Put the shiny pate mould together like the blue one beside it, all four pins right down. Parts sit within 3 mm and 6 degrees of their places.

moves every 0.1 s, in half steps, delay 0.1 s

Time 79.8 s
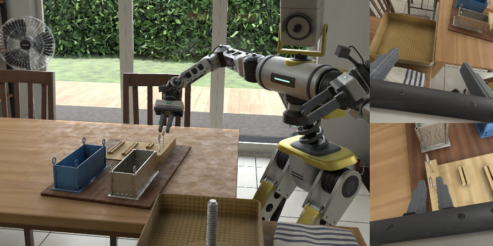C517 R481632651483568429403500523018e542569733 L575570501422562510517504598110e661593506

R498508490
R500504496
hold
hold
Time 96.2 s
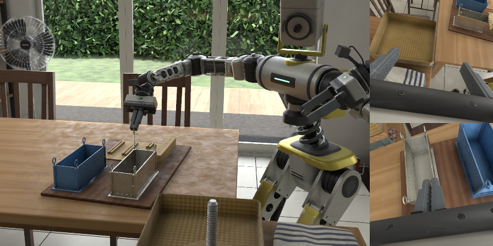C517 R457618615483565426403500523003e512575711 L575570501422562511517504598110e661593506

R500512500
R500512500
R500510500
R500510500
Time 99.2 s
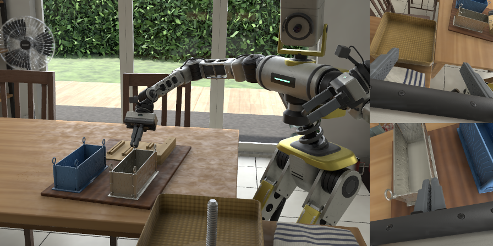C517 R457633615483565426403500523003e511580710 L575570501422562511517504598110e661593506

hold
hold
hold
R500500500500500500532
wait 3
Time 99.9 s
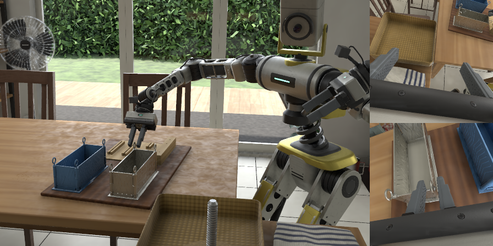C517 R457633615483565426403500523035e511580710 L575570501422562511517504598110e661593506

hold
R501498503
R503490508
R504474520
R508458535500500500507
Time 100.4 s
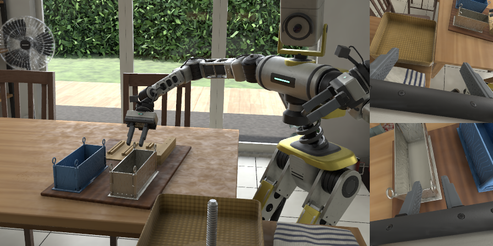C517 R457631617483565426403500523035e512579711 L575570501422562511517504598110e661593506

R513446554
R516440567500500500510
R517442574
R517452569501498498505
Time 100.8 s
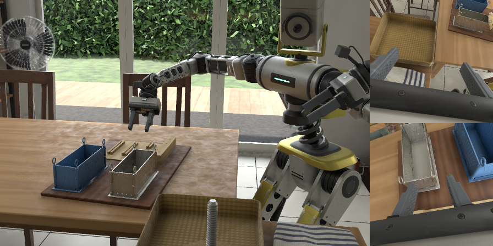C517 R460619630482565426403500523052e521573721 L575570501422562511517504598110e661593506

R514462555
R510472540500500500500
R507480528
R504488520
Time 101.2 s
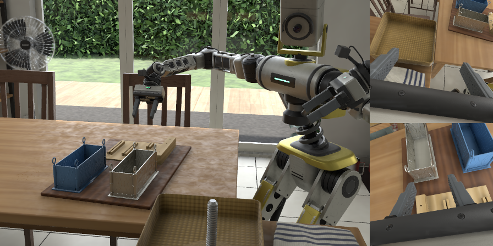C517 R463612640483565426403500523057e528570726 L575570501422562511517504598110e661593506

R502494510
R500498504500500500503
hold
hold
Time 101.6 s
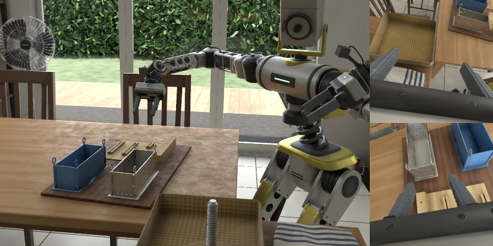C517 R463611642483565426403500523060e529569726 L575570501422562511517504598110e661593506

R500500500
hold
hold
hold
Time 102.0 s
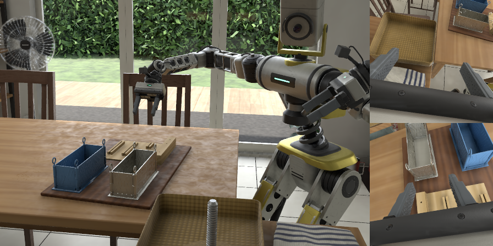C517 R463611642483565426403500523060e529569726 L575570501422562511517504598110e661593506

hold
hold
hold
hold
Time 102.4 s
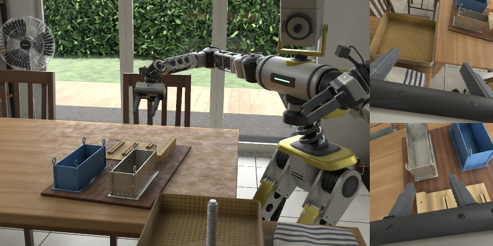C517 R463611642483565426403500523060e529569726 L575570501422562511517504598110e661593506

done
